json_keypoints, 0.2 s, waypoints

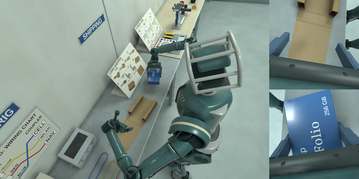R 436 -366 86, -14 55 -82, 97 25 0, 99. L 462 166 133, -7 -56 -83, -99 15 -1, 110. Base. Camera 64 578 1168, 34 -54 -77, -91 -40 -12
{"right": {"points": [453.2, -431.6, 184.9, 378.6, -380.6, 86.2, 493.5, -351.1, 85.8]}, "left": {"points": [471.1, 232.5, 232.3, 397.9, 175.2, 132.5, 526.5, 156.3, 133.6]}, "base": [0.0, 0.0, 0.000]}

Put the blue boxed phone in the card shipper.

{"right": {"points": [447.5, -378.7, 184.9, 383.8, -321.7, 86.2, 484.8, -302.3, 85.8]}, "left": {"points": [472.3, 232.6, 232.3, 398.5, 175.4, 132.7, 527.1, 156.1, 133.4]}, "base": [0.3, 0.2, 0.000]}
